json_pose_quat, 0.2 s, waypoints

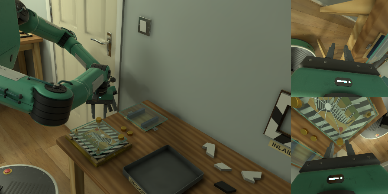R 513 54 876, 0 0 -100, -97 -23 0, 38. L 540 273 774, 43 -28 -86, 72 -47 51, 30. Base. Camera 713 -883 1529, 0 87 -49, 99 6 10
{"right": {"position": [0.513, 0.054, 0.876], "rotation": [0.001, -0.784, 0.621, -0.001], "gripper": 0.038}, "left": {"position": [0.540, 0.273, 0.774], "rotation": [0.231, 0.848, 0.460, 0.126], "gripper": 0.030}, "base": [0.000, 0.000, 0.000]}

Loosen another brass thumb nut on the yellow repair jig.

{"right": {"position": [0.513, 0.054, 0.860], "rotation": [0.004, -0.788, 0.616, 0.000]}, "left": {"rotation": [0.233, 0.846, 0.462, 0.125]}, "base": [0.001, 0.001, 0.000]}
